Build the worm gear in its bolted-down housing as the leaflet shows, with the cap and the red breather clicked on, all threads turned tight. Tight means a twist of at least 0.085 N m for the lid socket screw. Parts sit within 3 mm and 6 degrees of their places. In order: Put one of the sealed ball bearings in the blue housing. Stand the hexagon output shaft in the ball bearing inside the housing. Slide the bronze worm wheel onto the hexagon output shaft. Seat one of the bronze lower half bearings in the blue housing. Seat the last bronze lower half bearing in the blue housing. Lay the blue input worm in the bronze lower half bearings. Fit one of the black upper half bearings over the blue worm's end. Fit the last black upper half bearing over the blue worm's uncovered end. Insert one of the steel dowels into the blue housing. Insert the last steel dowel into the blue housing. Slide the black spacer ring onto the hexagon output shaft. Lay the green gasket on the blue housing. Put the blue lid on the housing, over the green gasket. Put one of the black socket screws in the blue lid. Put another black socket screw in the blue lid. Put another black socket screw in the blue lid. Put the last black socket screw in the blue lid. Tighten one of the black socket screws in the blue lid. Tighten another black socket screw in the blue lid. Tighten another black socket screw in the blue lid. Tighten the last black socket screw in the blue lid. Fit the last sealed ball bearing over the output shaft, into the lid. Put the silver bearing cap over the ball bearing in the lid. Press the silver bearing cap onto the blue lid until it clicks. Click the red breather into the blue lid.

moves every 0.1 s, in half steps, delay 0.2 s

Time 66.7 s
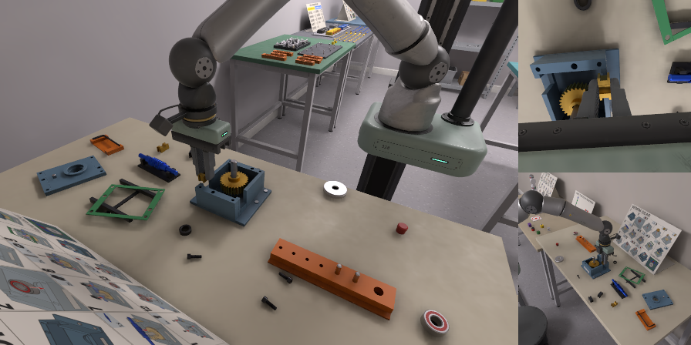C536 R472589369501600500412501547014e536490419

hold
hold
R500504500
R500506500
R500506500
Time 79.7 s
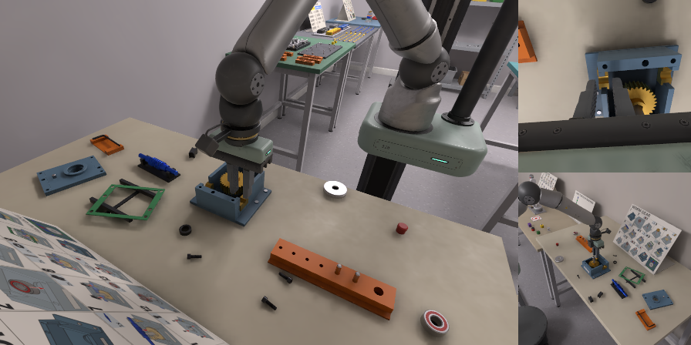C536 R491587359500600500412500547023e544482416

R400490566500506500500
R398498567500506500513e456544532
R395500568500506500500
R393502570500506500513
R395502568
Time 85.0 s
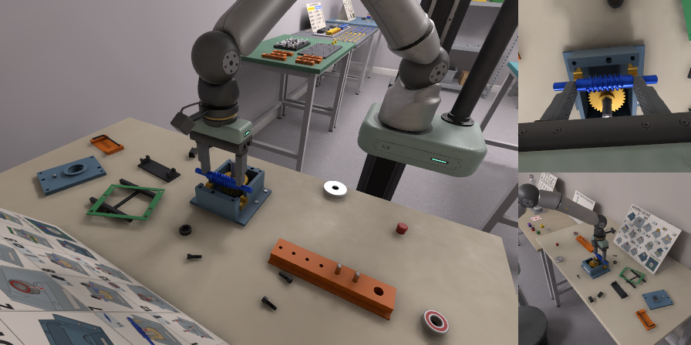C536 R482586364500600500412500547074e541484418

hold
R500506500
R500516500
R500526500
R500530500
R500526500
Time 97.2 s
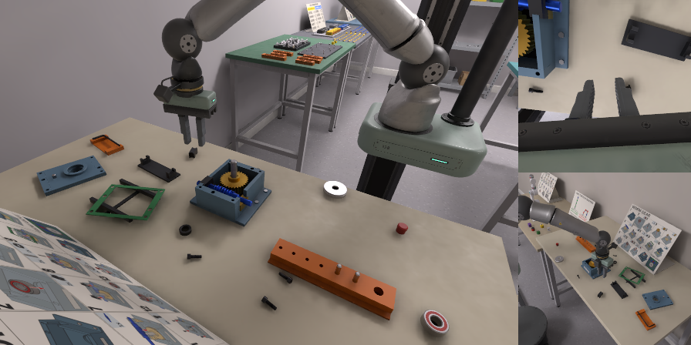C536 R459587404500600500402500520030e533490442

R487530534500492500500
R496526511
R500518500
R501512498
hold
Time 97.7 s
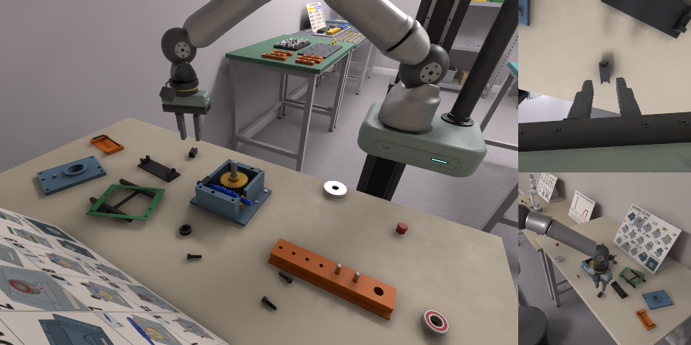C536 R455593416501600500401501510030e530495446

R500502500
hold
hold
R500508500
R500516500
R500528500
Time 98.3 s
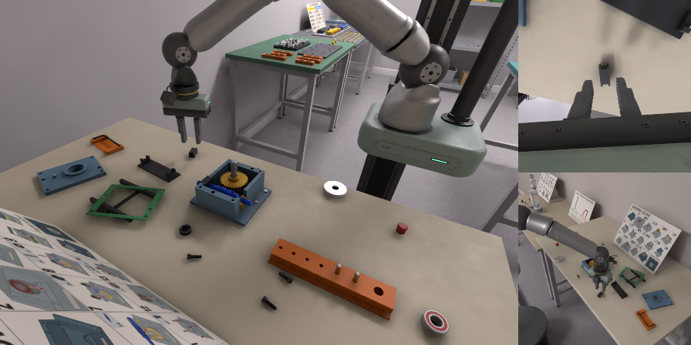C536 R455595415500600500401500511030e529496446

R500536500
R500530500
R500520500
R501510503
hold
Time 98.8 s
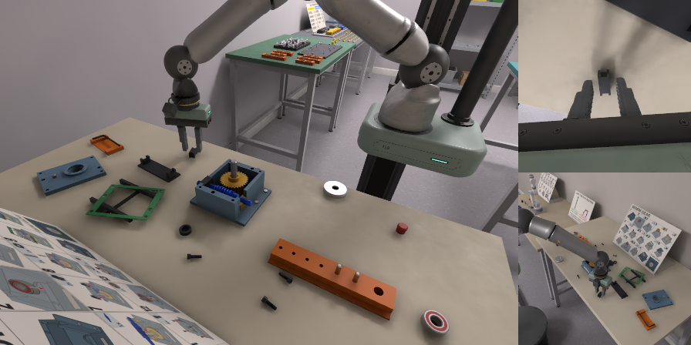C536 R455602415500600500401500511030e527499445

hold
R498500499499500502470
hold
hold
hold
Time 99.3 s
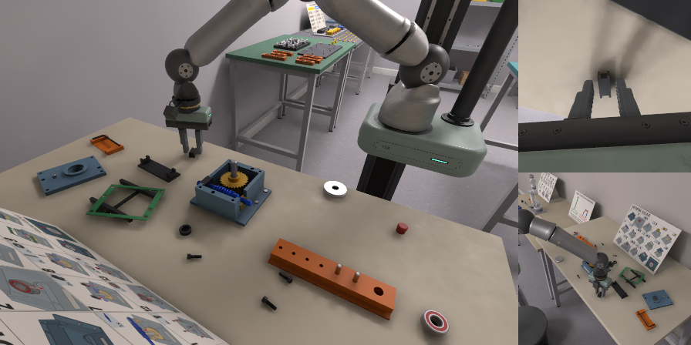C536 R455603416500600500401500511014e527499446

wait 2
R501486498
R503468499
R504444495
R508424488501502498500e523464501
R524418466501508498500e528454490
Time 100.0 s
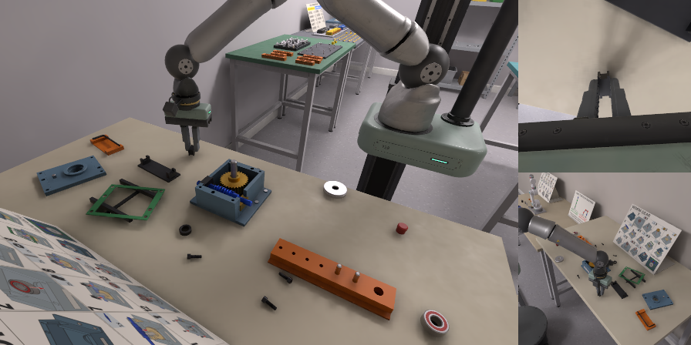C536 R455600415499600500401499511014e528497446

R539428441500512500500e533450475
R553450416500514500500e534456461
R561470404500518500500e532464454
R565480399500520500500e529470451
R568484398501520498500
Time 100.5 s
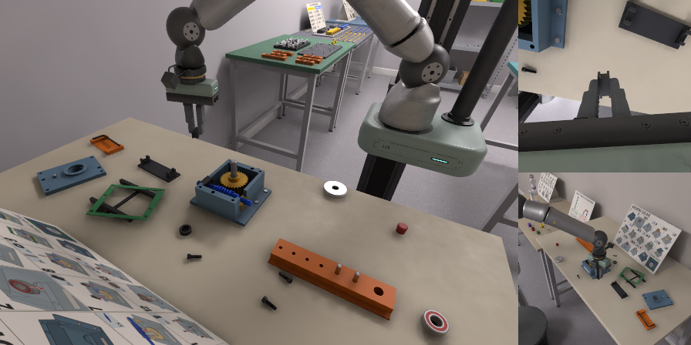C536 R465580400499600500402500521014e539483438

R568484398501520498500
R568486398498520499500
R566490402498518499500
R561500406500516500500
R544528430500512500500
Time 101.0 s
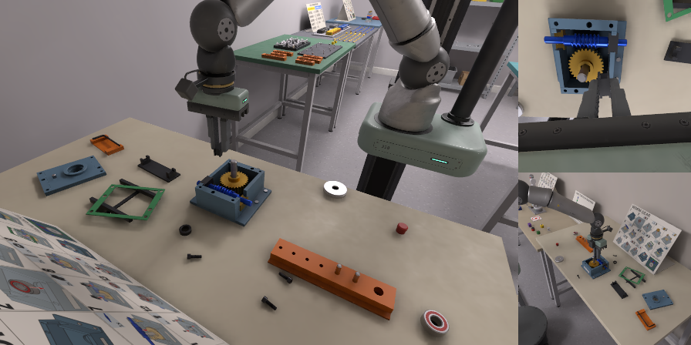C536 R482576374500600500407500538014e545478426

R526554460500508500500
R511552485
R504538495
R499524502
R499514502
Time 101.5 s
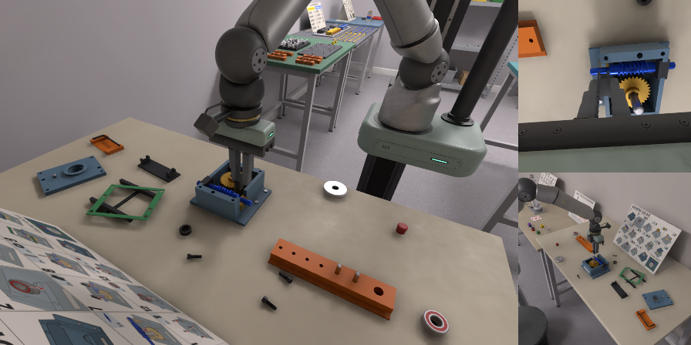C536 R493584358500600500412500547014e546480415

R500506500
hold
hold
hold
R500504500
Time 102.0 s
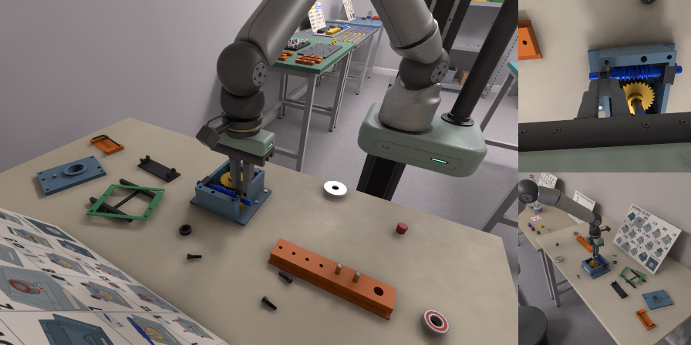C536 R493588358500600500412500547014e545481415

R500506500
R500504500499502502500
hold
R500500500500500500500
hold
hold
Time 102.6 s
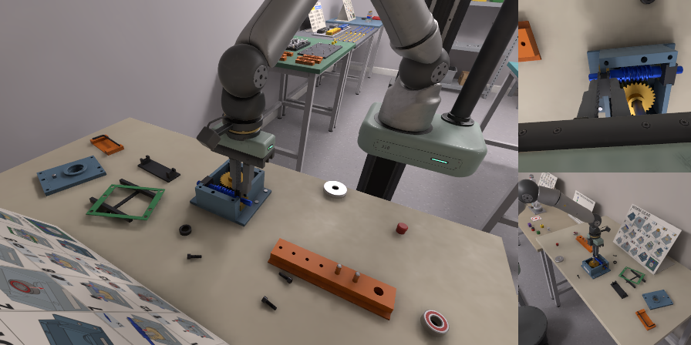C536 R493589358499600500412499547014e545481415

R502504501
R500508500
R500506500
hold
hold
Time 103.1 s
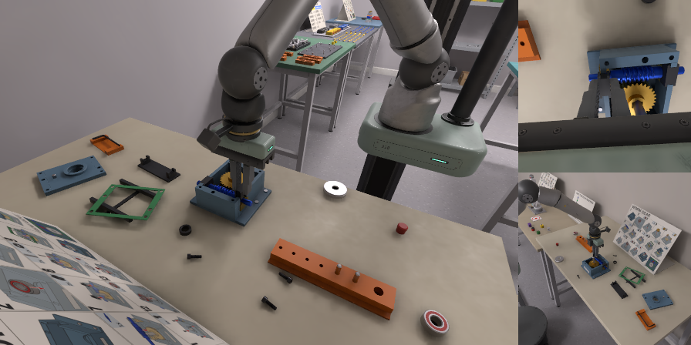C536 R493590358499600500412499547014e544482414

hold
R500508500e492506506
R500518500e489510503
R500518500
R500514500
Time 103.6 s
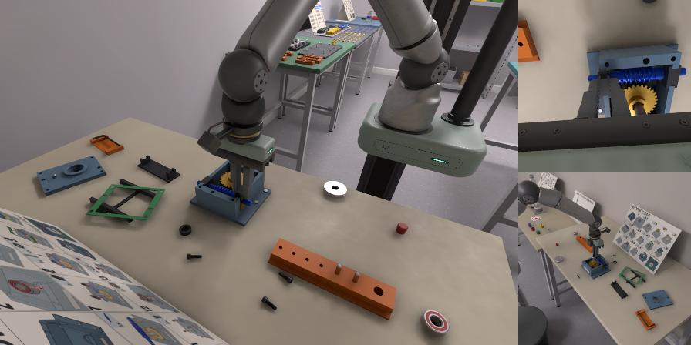C536 R493592358499600500412499547014e543483415

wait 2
R500500500
hold
R500500500500500500510
R500500500500500500507
hold
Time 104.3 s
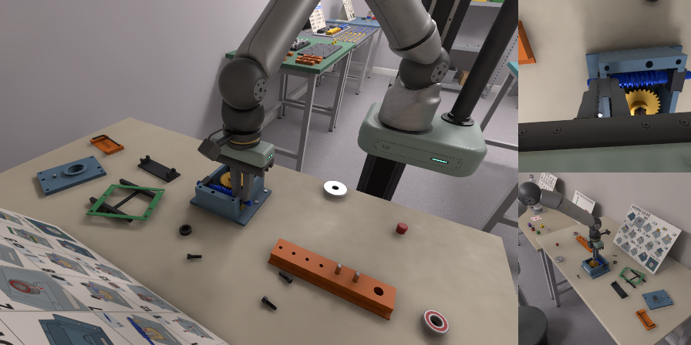C536 R493594358499600500412499547014e543484414

hold
hold
hold
R500490500
R503476499
R509456492500506500500
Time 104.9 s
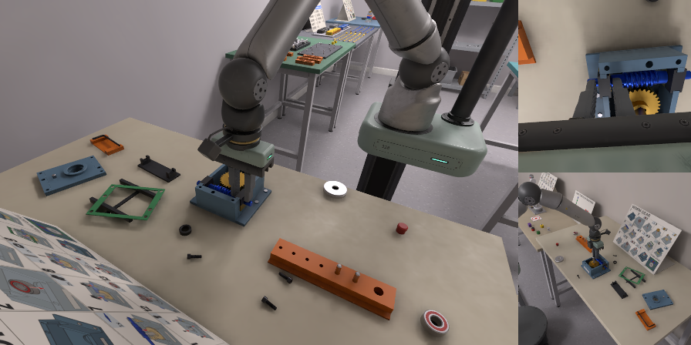C536 R493594358499600500412499547021e543484414

R521448482500516500500
R545460458500532500500
R567482438501548498500
R578496425501556498500
R582498424500558500500
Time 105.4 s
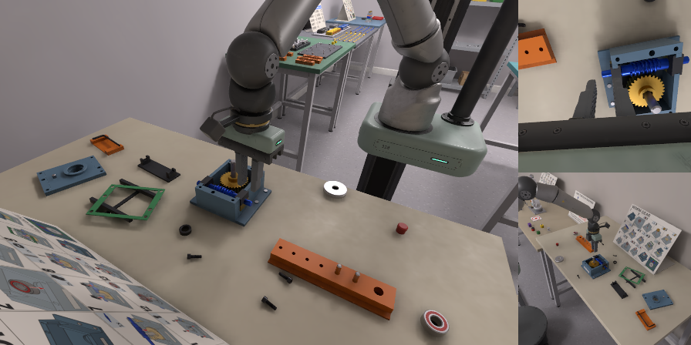C536 R498584354499600500419499559021e549478413

R584498425500558500500
R581498426500558500503
R580498425500558500500e539502454
R576500430500554500500
R558512446498544499500
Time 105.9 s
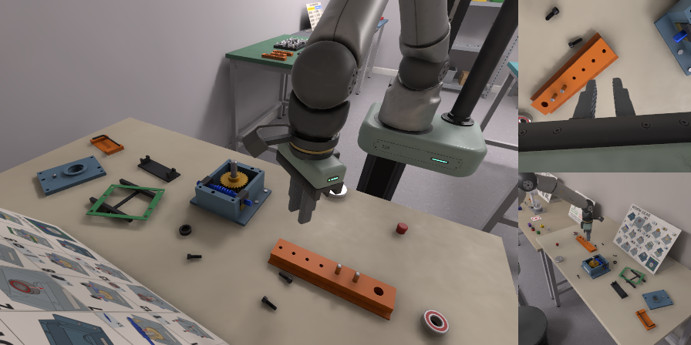C536 R521583333500600500462500593022e561476398

R543522459498530499500
R521526480500516500500
R508524494
R500518500
R500512500
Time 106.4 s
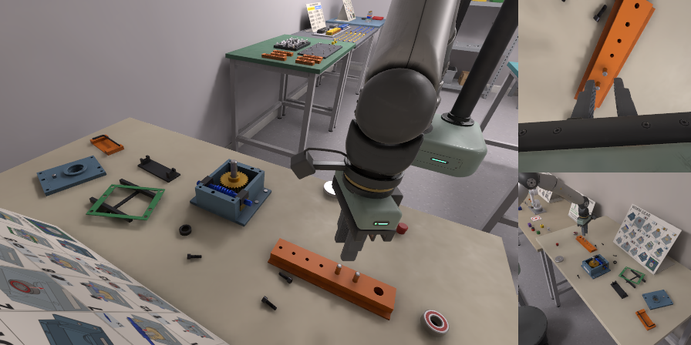C536 R535587319500600500497500600024e568479388

R500506500
hold
hold
R499510502
R501522503
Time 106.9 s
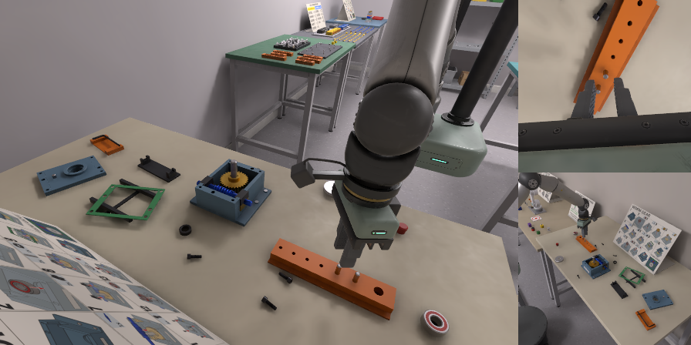C536 R535589319500600500497500600024e567480387

R500534500
R500538500
R500534500
R500524500
R500512500
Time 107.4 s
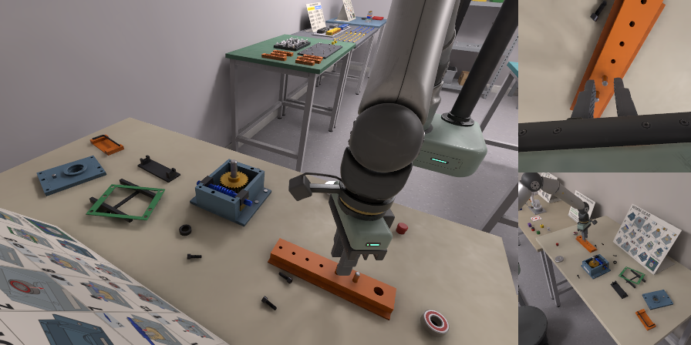C536 R535596320500600500497500600024e566483385

hold
hold
R500500500500500500476
hold
hold
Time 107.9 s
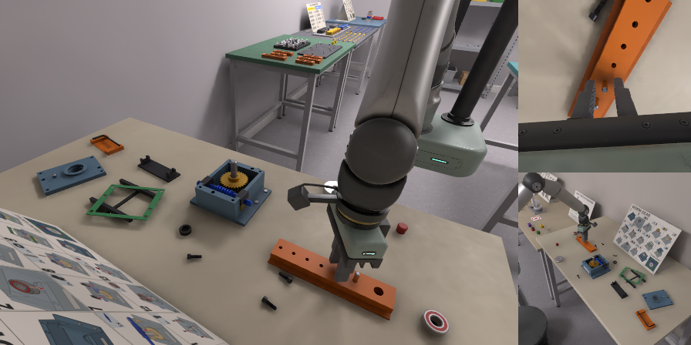C536 R535599320500600500497500600015e565484383

hold
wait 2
R500486500
R497470501
R486450510
R467436523
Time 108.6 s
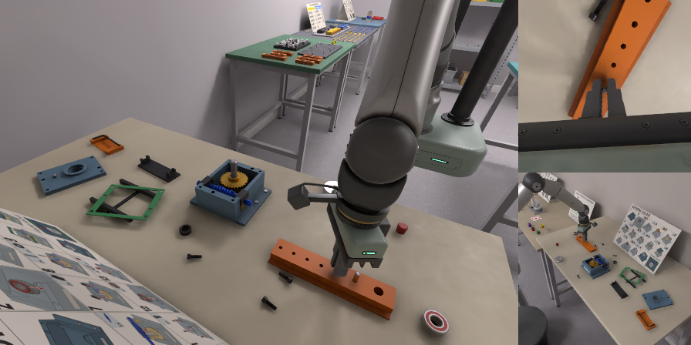C536 R535598320500600500497500600007e566484384

R439448543
R413470560
R400482568e456500544
R399482570
R397484569
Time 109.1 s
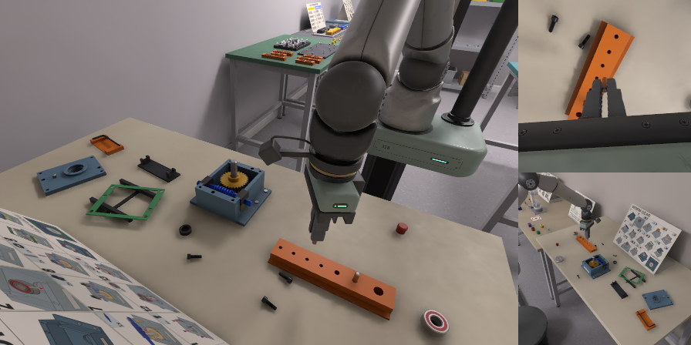C536 R522586329500600500497500600007e563478393

R398484567
R399482570
R401484568
R411494559
R427504549
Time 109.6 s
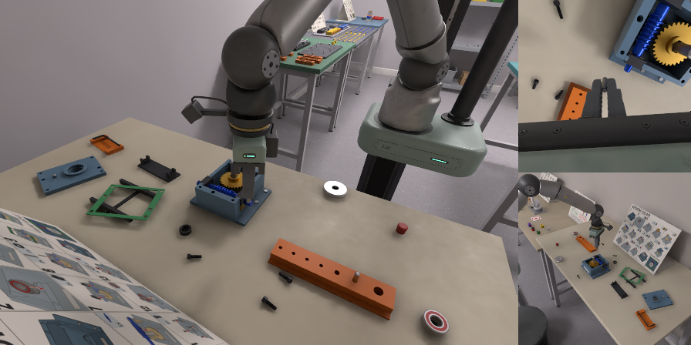C536 R494581348500600500497500600006e552480404

R456518530
R484526511
R497522501
R502514501
R500508500
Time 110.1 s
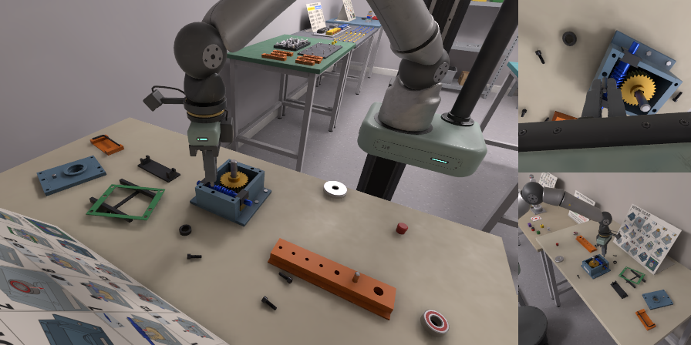C536 R477584359500600500497500600006e543486407

hold
hold
hold
R500504500
R500512500
R500516500
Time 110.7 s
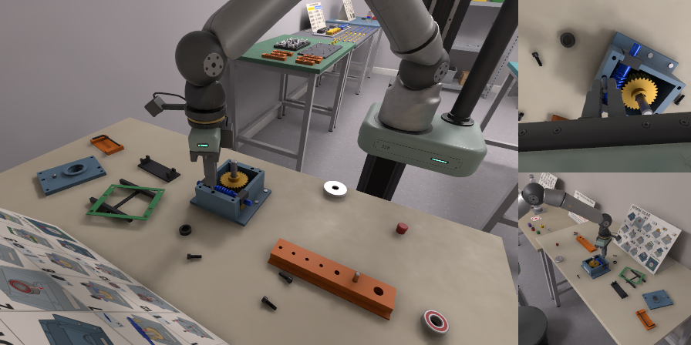C536 R477585359500600500497500600006e543487407

R500518500
R500518500
R500514500
hold
hold
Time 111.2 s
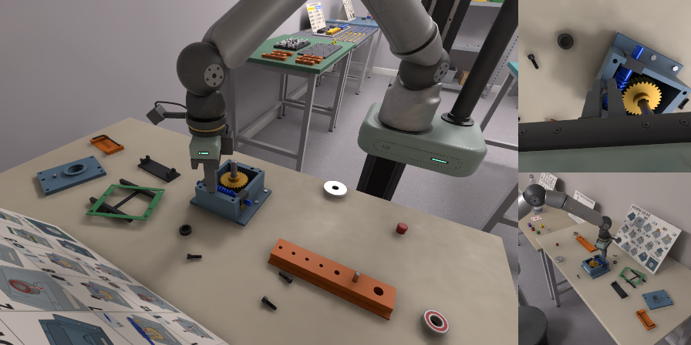C536 R477589359500600500497500600006e542488406

hold
R500500500500500500510
R500500500500500500507
hold
hold
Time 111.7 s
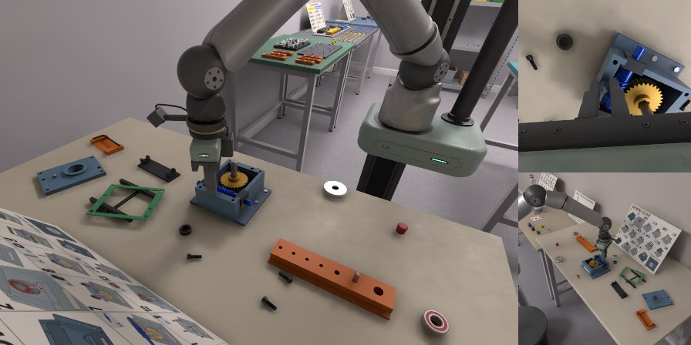C536 R477590359500600500497500600014e542489406

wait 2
R500488500
R503474499e504488512
R513454492
R527442484
R557460462
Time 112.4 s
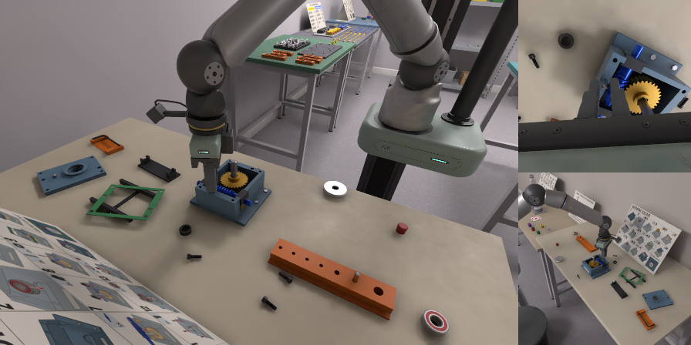C536 R478586359500600500497500600013e544486408

R584488444500500500503
R595502435
R597506435500500500503
R597506435
R598506433
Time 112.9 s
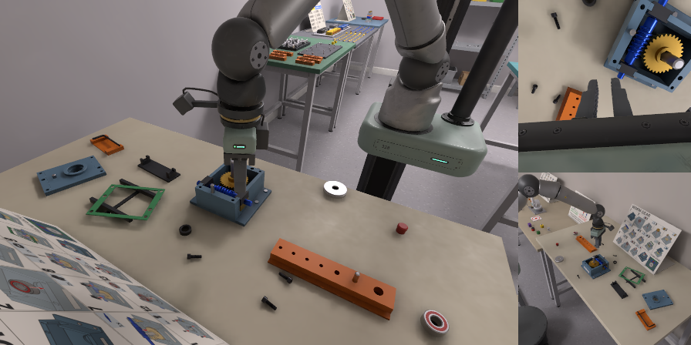C536 R498580345499600500497500600018e555478402

R597506435
R597506435501500498503e533496471
R598506433e531500470
R592508438
R581516447
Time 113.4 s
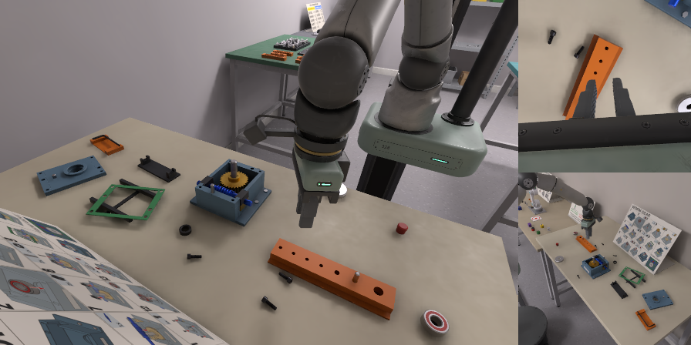C536 R523581329500600500497500600021e564476395

R562524459500500500503
R535528476
R511528491
R500520500
R500512500
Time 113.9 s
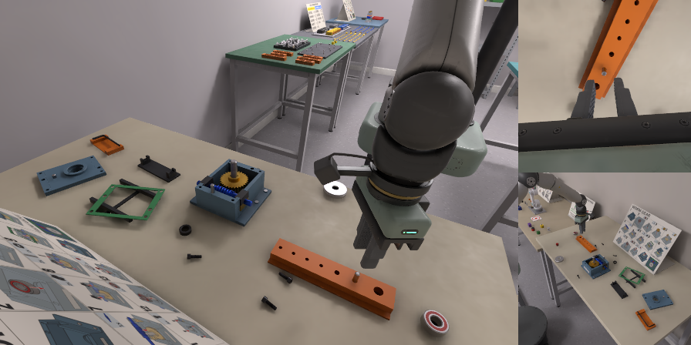C536 R542587316500600501497499600024e571479385

R500506500
hold
hold
hold
R500510500
R499522502
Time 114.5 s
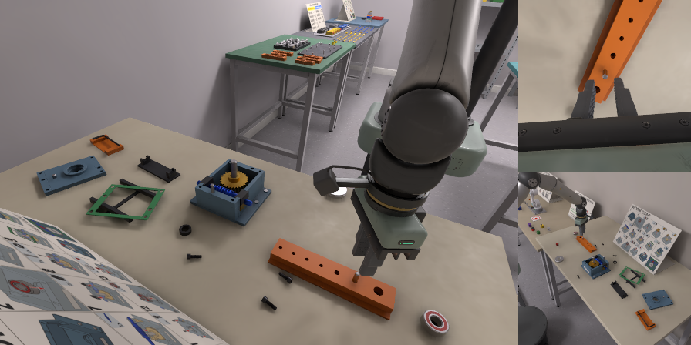C536 R542589316500600500497500600024e570480385

R499532502
R500538500
R502534501
R500526500498500499500
R500512500
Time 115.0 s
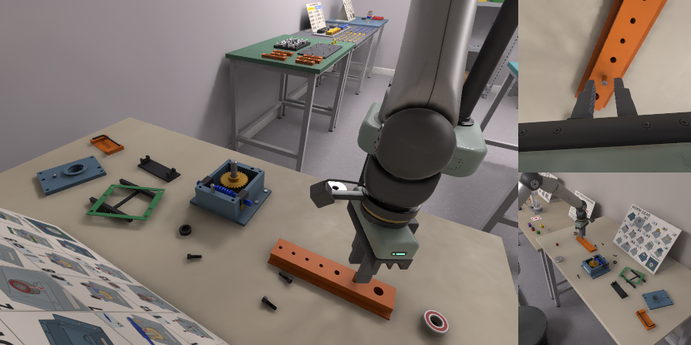C536 R542596316500600500497500600024e569482383

hold
hold
R500500500500500500476
hold
hold
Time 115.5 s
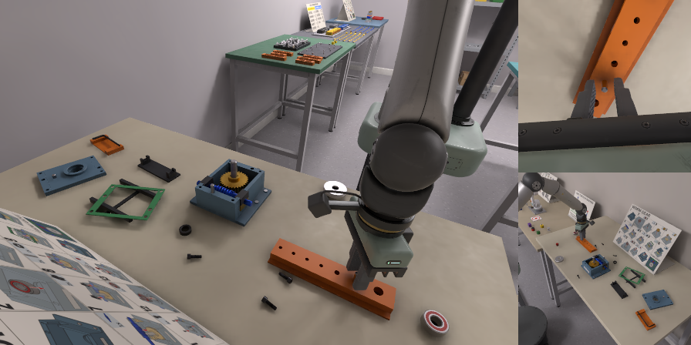C536 R542599316500600500497500600024e568484382

hold
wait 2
R500488500
R499472502
R492452512
R480438527
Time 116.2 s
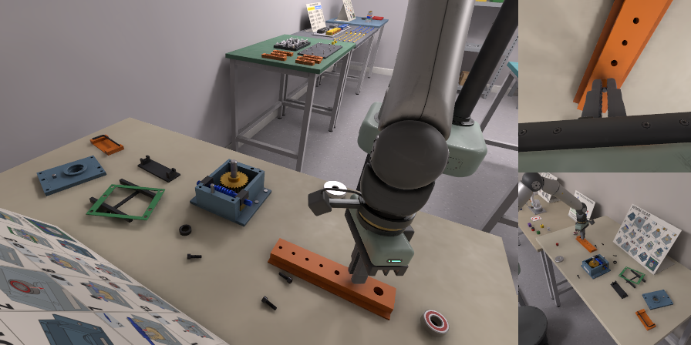C536 R542597316500600500497500600006e569482383

R462450557
R443470584e482468561
R434482598e477472564
R434484598
R434484596
